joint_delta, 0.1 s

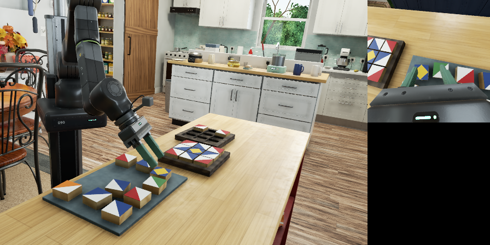R joints 5 59 81 -109 -33 -112, 746 81 86, 45 48 -76, 73 -68 0, 58. Torso joints 483. Base. Camera 1415 -279 422, -80 53 -28, 53 84 8

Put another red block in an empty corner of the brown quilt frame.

R531528434448521602500
